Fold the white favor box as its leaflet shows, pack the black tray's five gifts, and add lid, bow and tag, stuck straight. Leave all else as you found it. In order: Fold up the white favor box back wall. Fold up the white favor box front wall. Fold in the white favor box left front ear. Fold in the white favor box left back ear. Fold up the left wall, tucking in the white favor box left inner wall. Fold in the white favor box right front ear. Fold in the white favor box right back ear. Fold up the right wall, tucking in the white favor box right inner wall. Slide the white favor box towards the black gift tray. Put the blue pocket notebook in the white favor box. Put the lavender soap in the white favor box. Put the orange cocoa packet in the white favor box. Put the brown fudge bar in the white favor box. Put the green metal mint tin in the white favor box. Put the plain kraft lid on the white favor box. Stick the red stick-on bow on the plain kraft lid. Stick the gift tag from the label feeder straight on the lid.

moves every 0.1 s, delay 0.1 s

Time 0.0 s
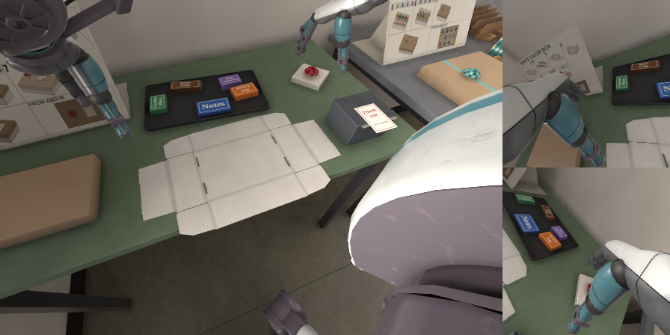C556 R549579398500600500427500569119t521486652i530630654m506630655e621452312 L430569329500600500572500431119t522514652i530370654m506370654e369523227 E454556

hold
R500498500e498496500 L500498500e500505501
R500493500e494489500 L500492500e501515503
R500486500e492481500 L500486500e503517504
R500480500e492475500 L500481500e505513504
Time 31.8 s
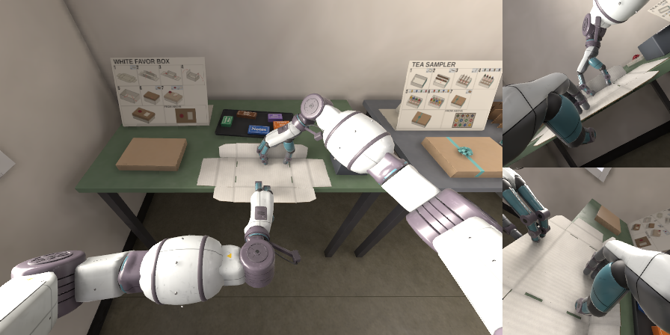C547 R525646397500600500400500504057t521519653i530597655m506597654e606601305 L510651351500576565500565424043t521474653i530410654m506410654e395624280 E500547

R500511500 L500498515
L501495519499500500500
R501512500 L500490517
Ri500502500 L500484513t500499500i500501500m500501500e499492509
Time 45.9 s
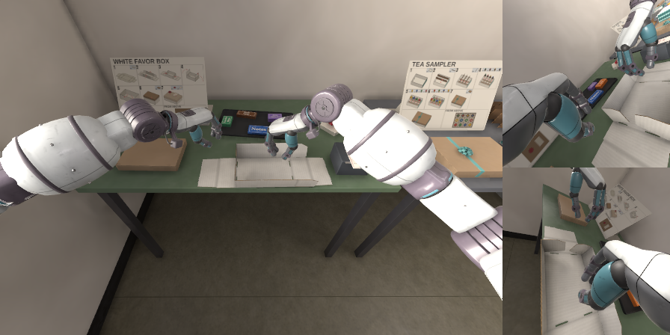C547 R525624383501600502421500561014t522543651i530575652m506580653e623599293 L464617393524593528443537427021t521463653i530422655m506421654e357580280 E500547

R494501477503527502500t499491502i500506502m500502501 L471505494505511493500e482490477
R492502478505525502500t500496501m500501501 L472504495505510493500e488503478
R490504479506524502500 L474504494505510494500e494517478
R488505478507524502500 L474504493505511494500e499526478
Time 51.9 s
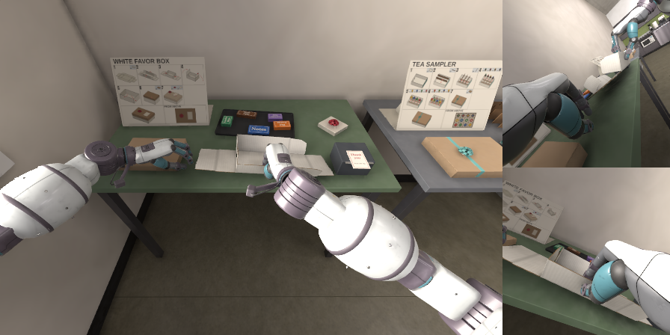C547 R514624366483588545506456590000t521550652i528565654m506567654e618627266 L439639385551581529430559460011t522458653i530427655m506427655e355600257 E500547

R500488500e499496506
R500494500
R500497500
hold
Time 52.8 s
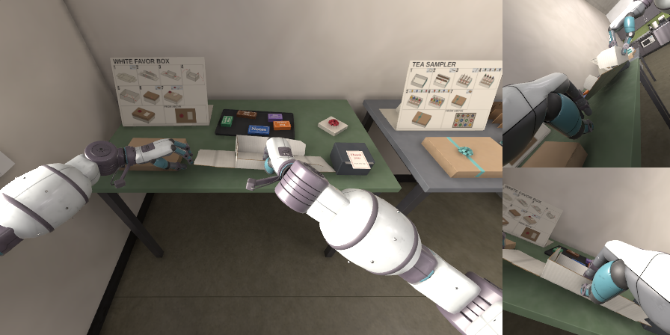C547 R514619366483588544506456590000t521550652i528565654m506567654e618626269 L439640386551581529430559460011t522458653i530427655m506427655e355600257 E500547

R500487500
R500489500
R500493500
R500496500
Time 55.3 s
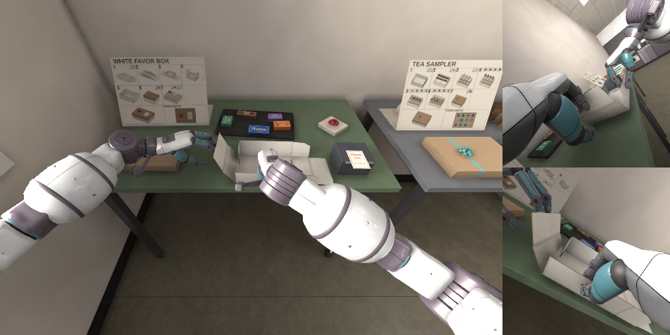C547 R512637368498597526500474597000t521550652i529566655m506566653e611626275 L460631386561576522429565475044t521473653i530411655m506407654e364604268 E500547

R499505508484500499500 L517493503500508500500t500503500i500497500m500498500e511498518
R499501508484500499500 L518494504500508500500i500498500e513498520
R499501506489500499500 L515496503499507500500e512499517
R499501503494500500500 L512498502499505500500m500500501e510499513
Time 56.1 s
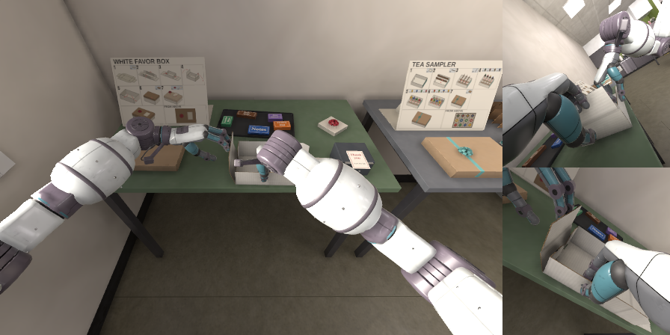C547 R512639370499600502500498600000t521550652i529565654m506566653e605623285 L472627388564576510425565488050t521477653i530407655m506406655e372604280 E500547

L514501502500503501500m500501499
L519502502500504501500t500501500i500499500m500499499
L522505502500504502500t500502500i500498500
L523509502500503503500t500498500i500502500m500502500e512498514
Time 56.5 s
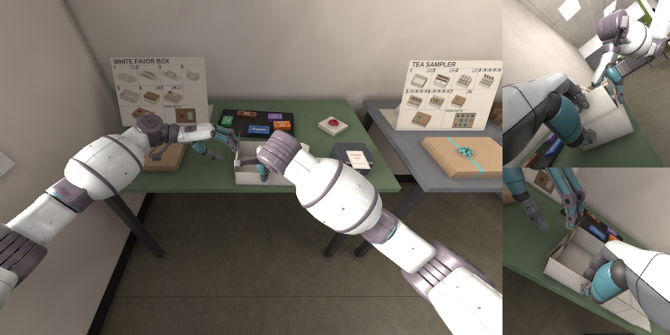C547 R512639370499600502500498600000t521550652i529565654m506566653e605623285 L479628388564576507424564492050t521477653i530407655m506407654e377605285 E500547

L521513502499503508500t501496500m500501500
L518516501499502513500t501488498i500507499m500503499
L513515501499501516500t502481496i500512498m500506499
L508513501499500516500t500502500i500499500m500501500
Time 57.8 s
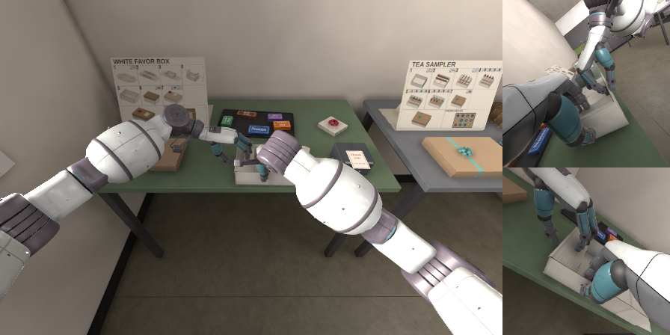C547 R512639370499600502500498600000t521549652i530566654m506566653e605623285 L488636389539592503408540494046t521474653i530409655m506407655e382596296 E500547

Rt503434496i501571492m498567497
Rt500417486i500585479m499583484
Rt496431477i499556477m501563476 Lm501505500
Rt495464480m502530481
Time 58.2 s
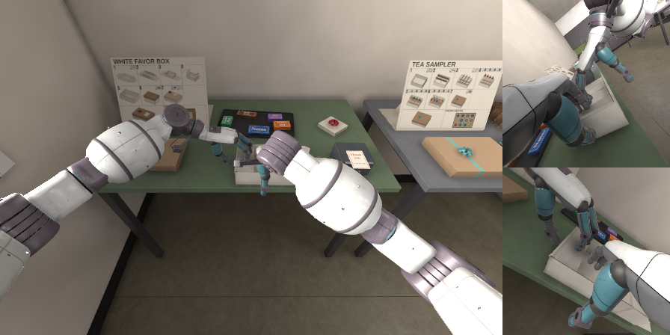C547 R512639370499600502499498600119t523481647i531643643m504641646e605623285 L488636389539592503408540494046t521474653i530409655m506408655e382596296 E500547

Rt500484487i499510492
Rm500504497 L499505500m500505499
Rm500502498
Rt501499499 Lm500506499
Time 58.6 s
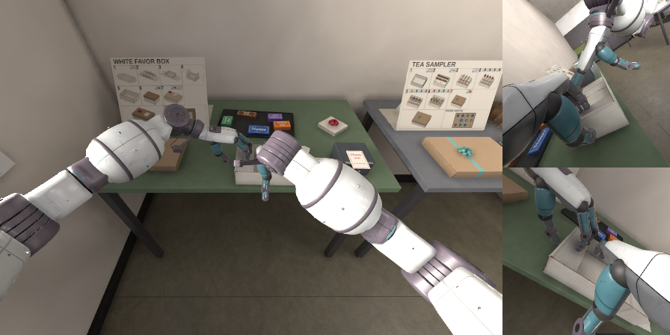C547 R511639370500600502499498600119t521456630i530659631m506659632e605623285 L488636389540592503408540495045t521474653i530409655m506408655e382596296 E500547

hold
R501501501
R503499505501499500500
R506497510503499500500 Lm500506499
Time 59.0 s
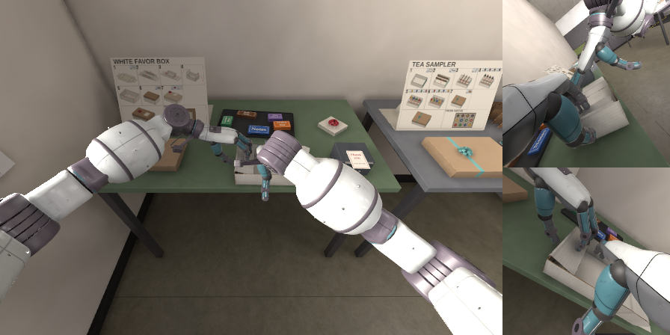C547 R512639371500600502499498600119t521456630i530659631m506660631e605623285 L488636389540592503408540495045t521474653i530409655m506408655e382596296 E500547

R511494518505500500500
R514493526507500500500 Lm500507499
R512494530506500500500
R508497530504500500500e501492508
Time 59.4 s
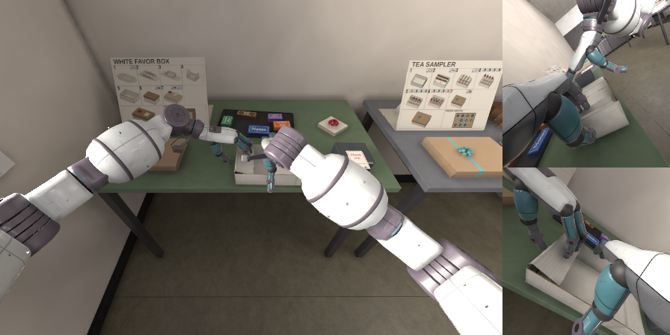C547 R516636380500600510498490600119t521456630i530659631m506660631e607621286 L488636389540592503408540495045t521474653i530409655m506409655e382596296 E500547

R503501528500500500500
R501505524495500500500t500502502i500499502m500499502
R499509514492500500500t500506504i500495505m500495505
R499508505492500500500t500508509i500492508m500492508 Lm500507499
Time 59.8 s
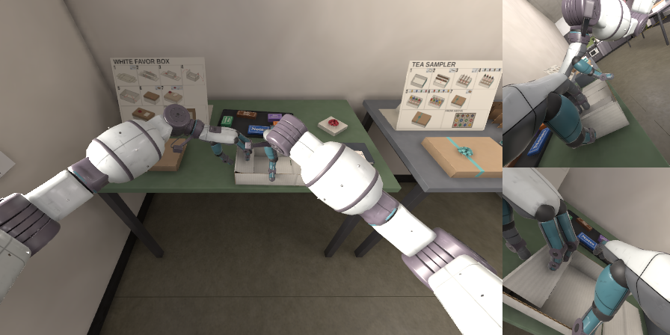C547 R518637391500600506498494600119t521456630i530659632m506660632e605618291 L488636389540592503408540495045t521474653i530409655m506409655e382596296 E500547

R500506500495500500500t500512510i500490509m500490509
Rt501509508i500489509m500489509
R500503500t501504502i500499500m500501499
R500503500t500505501i500501498m500503496
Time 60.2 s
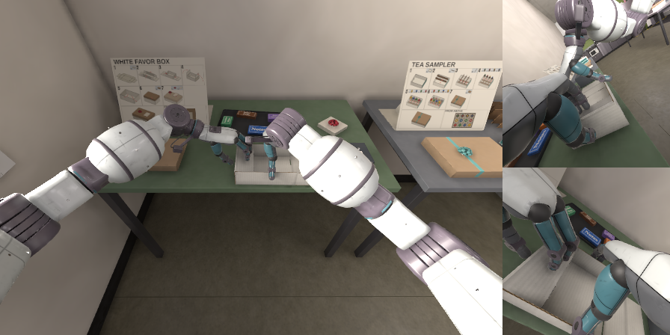C547 R518638390500600499498501600119t521461636i530647643m506647643e603617294 L488636389540592503408540495045t521474653i530409655m505410655e382596297 E500547

hold
R500502500 L498505500499500502500t500499500i500502500m501504499
R500502500 L499506500499500504500t500498500m500502500
L500508500499500507500t500494499i500504499m500503499
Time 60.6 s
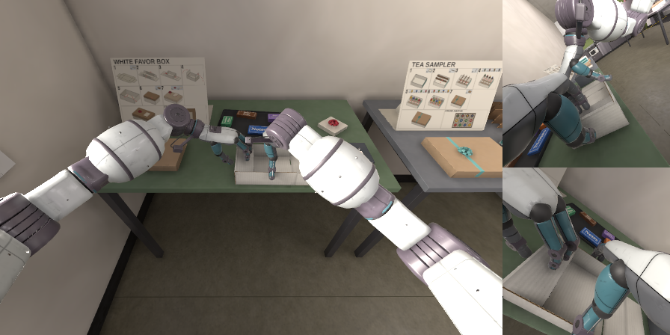C547 R518638390500600499498501600119t521462635i530649640m506652638e603617293 L488636389539592503408539495044t521474653i530410655m506409655e382596297 E500547

L501511500498500512500
R500503501 L502515500498500516500e504480516
R500503501 L501518501498500517500t500499500
Rt501503502i500499500 L499521501497500516500
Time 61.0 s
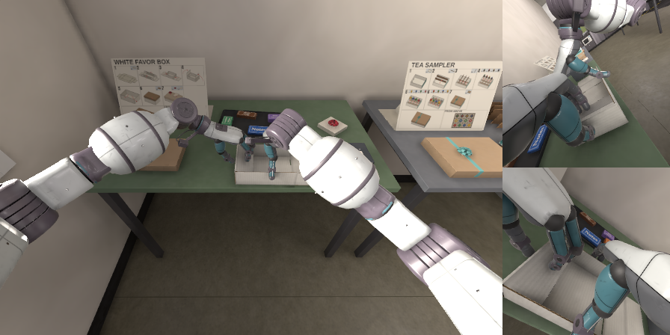C547 R518638390500600499498501600119t521463636i530649640m506652638e603617294 L489636390524597503403524495037t522469652i530412654m505410652e383590302 E500547

Rm500500501 L498522500497499513500
L499506502499499509500t500499500i500502500m500502500
Rt500503502 L498500500499500507500t500498500i500502500
L499500499
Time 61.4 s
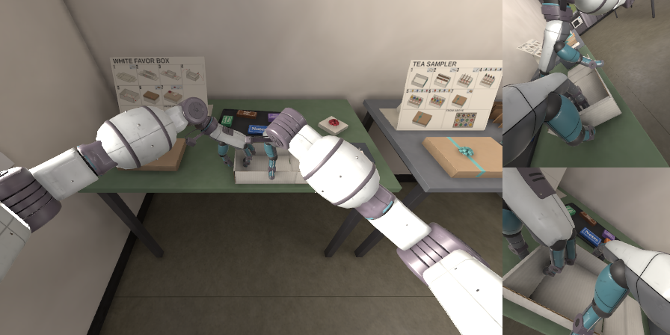C547 R518638390500600499498501600119t521464636i530649639m506652639e603617293 L488642389508600501400508494035t522469652i530414654m505412654e385586304 E500547

Rm500499500 L498500501500500502500i500502500m500502500
Rt500501501i500499501 L497502501t500499500i500502500
L497501501500500499500t500499500i500503500m500502500
Rt500502501 L497500501500500498500t500498500m500502500
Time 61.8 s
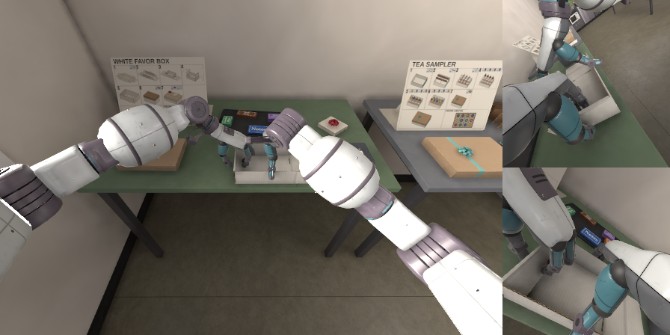C547 R518638390500600499498501600119t521464637i530649640m506651639e603617293 L487643389505600500400505494032t522467652i530415654m505414654e386584306 E500547

L497500501500500497500m500502500
Rt500502502 L498500501500500497500t500497500i500503500m500503500
L498501501500500497500t500496499i500504499m500503499
L498500501t500495499i500505499m500504499
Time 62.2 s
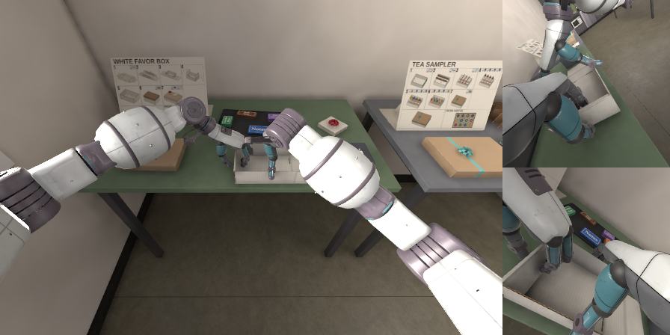C547 R518638390500600499498501600119t522465637i530648640m506651639e603617293 L486642389509600501401509494028t522464652i530417654m505415654e385586305 E500547

L498501501500500498500t500495499i500505499m501504499
L498500501500500497500t500496499i500505499
L498500500500500497500t500496499i500505499m500503500
L499500500500500497500t500495499i500505499m500503500
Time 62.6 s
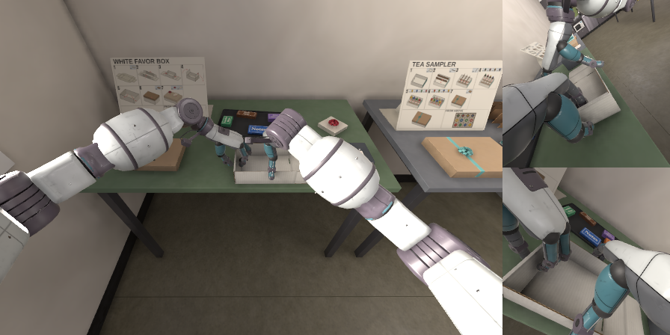C547 R518638390500600499498501600119t522465638i530648640m506651639e603617293 L485642389513599501401513494019t522459651i530421653m506419653e384587303 E500547

L500500500500500498500t500495499i500505499m500503500
L500501500500500499500t500495499i500506499m500503499
Lt500495499i500506499m500504499
Lt501495499i500506498m500504499
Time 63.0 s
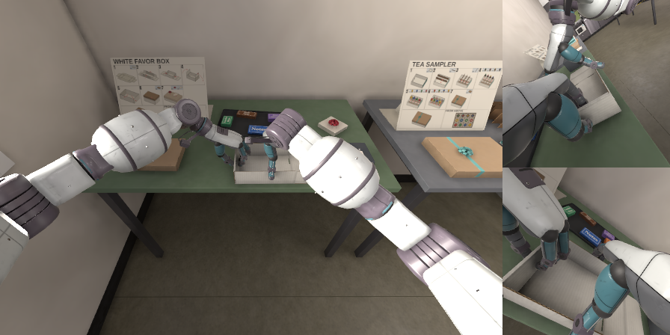C547 R518638390500600499498501600119t522465638i530648640m506651639e603617293 L485642389516599501401516494010t522454650i530425653m506422653e384588302 E500547

Lt501494499i499506499m500504500
Lt501493498i499507498
Rt499501500 Lt501492497i500507498m500504499
Lt501490497i500508498m500505499
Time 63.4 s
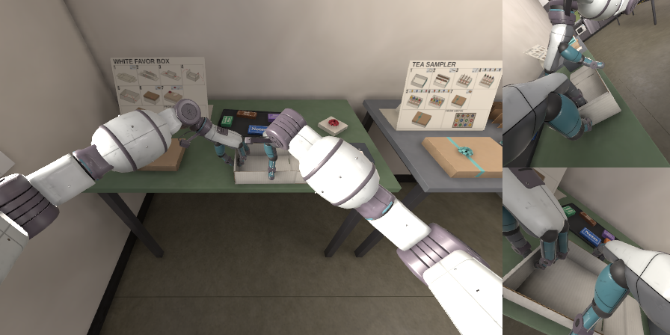C547 R518638390500600499498501600119t522465638i530648640m506651639e603617293 L485642389516599501401516494005t522452650i529428653m506426653e384588302 E500547

Lt501490497i500507498
Rt500501501 L500500500t501489497i500508498m500504499
Lt501487496i500510497m500505498
L500500500500500499500t501486495i500511496m500506498
Lt501485495i499512496m500507498
L500500500500500498500t502483494i499512496
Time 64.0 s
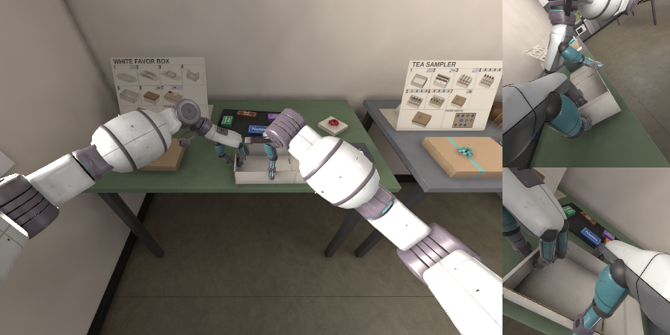C547 R518638390500600499498501600119t521465638i530648640m506651639e603617293 L485642389516599501401516494002t522450650i530429653m506428653e383588302 E500547

Rt500502501 L500500500500500498500t502482493i499513495m501507497
L499500501500500498500t502480492i500514495m501508497
L500500501500500498500t502480492i500515495m501509497
L500500500500500498500t502479491i500516494m500509496
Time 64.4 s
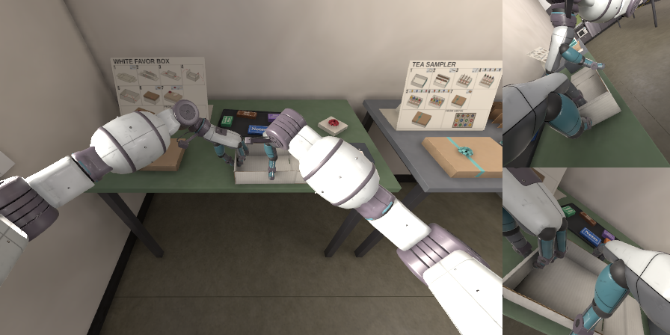C547 R518638390500600499498501600119t521465638i530648640m506651639e603617293 L485642389519598501402519494001t522450651i529429653m506428654e383589301 E500547

Lt503477490i499517493m500510495
hold
Lt503475489i499518492m501510495
hold
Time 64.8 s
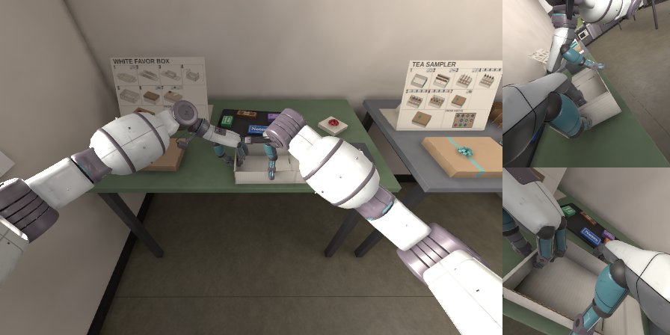C547 R518638390500600499498501600119t521465638i530648640m506651639e603617293 L485642389520598501402520494001t522450651i529430654m505429654e383590301 E500547

Lt503473488i500519492m501511495
hold
Rt500501501
R500502500501500501500
R501502500501500502500t500500499i500501500 L500501500500500501500
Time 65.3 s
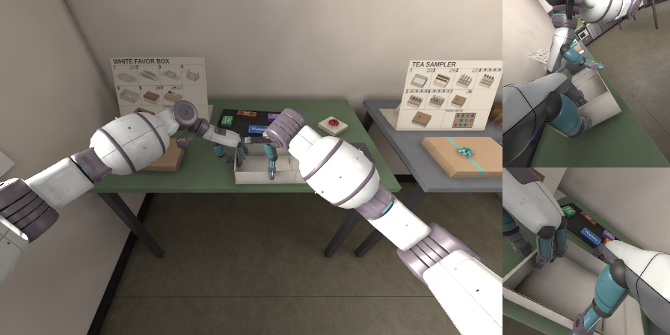C547 R518638390500600499498501600119t521465638i530648640m506651639e603617293 L485642389520598501402520494000t522450651i531430654m506428654e383590301 E500547

Ri500501499m500501499 L501501500500500504500
R500502500501500499500t500499498i500501498m500502498 L501502500500500506500
Rt500499499i500502498 L502503500500500507500
R500501500t500497497i500504497m500503497 L501504500500500508500
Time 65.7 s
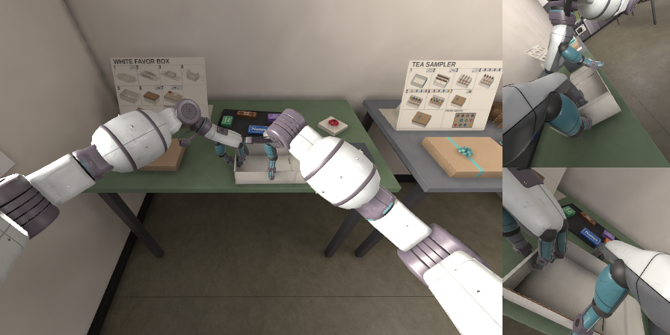C547 R518638390499600499498501600119t521463636i530649639m506652638e603617293 L485642389514599501401514494000t522450651i531430654m506428654e383588302 E500547

R500494500t500493495i500508493m500506494 L501504500499500509500e505488510
R500486500t500492494i500508493m500506495 L502505501499500509500e506488510
R500478501m500505497 L501506500499500508500
R500475501t500498499i500503498 L500507500499500507500
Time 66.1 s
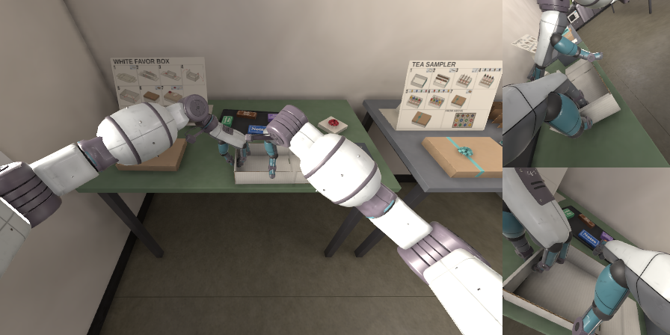C547 R518634390499600500498500600119t521456630i530658632m506658632e603616293 L486642390502600500400502494000t522450651i531431654m506429654e385583306 E500547

R499479501m500501499 L500507500500500506500
R500488500e501492507 L499507500500500504500
R500494501e502494504 Lt503472487
hold
